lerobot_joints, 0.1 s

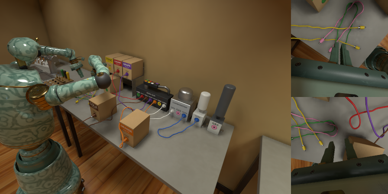R joints 119 39 -92 106 125 -101 74, 539 -140 215, 23 10 -97, 42 -91 0, 28. L joints 126 44 -103 107 130 -78 19, 529 133 207, 15 -34 -93, -89 -45 2, 6. Torso joints 221. Base. Camera -92 -1044 732, 69 51 -51, 61 -79 4
{"right_j1.pos": 119.1, "right_j2.pos": 39.0, "right_j3.pos": -91.7, "right_j4.pos": 106.0, "right_j5.pos": 125.4, "right_j6.pos": -101.3, "right_j7.pos": 74.3, "right_grip.pos": 26, "left_j1.pos": 125.8, "left_j2.pos": 44.3, "left_j3.pos": -103.5, "left_j4.pos": 106.8, "left_j5.pos": 130.4, "left_j6.pos": -78.4, "left_j7.pos": 18.7, "left_grip.pos": 6, "t1.pos": 220.8, "forward.pos": 0.0, "left.pos": 0.0, "turn_left.pos": 0.0}

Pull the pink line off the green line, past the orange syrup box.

{"right_j1.pos": 119.0, "right_j2.pos": 39.1, "right_j3.pos": -91.6, "right_j4.pos": 106.0, "right_j5.pos": 125.4, "right_j6.pos": -101.3, "right_j7.pos": 74.2, "right_grip.pos": 26, "left_j1.pos": 125.8, "left_j2.pos": 44.1, "left_j3.pos": -103.5, "left_j4.pos": 106.7, "left_j5.pos": 130.5, "left_j6.pos": -78.4, "left_j7.pos": 18.7, "left_grip.pos": 7, "t1.pos": 220.8, "forward.pos": -1.7, "left.pos": 10.3, "turn_left.pos": 0.0}
